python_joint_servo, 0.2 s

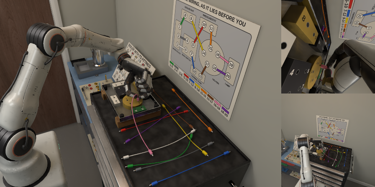R joints -34 34 87 -97 118 18, 569 92 95, -44 -74 -52, 86 -51 0, 0, tips 24 52 155, 26 79 157, 9 62 105, -14 57 94, -30 56 84. Torso joints 527. Base. Camera 238 -651 740, 34 72 -60, 91 -42 0
arm.servo_j([-0.595, 0.596, 1.514, -1.687, 2.053, 0.314])
arm.gripper.move(0.000)
arm.move_thumb(0.024, 0.052, 0.155)
arm.move_index(0.026, 0.079, 0.157)
arm.move_middle(0.009, 0.062, 0.105)
arm.move_ring(-0.014, 0.057, 0.094)
arm.move_little(-0.030, 0.056, 0.084)
torso.move(0.527)
base.move(0.000, 0.000, 0.000)

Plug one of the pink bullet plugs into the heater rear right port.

arm.move_thumb(0.025, 0.065, 0.150)
arm.move_index(0.028, 0.068, 0.151)
arm.move_middle(0.009, 0.062, 0.100)
arm.move_ring(-0.014, 0.057, 0.090)
arm.move_little(-0.029, 0.056, 0.080)
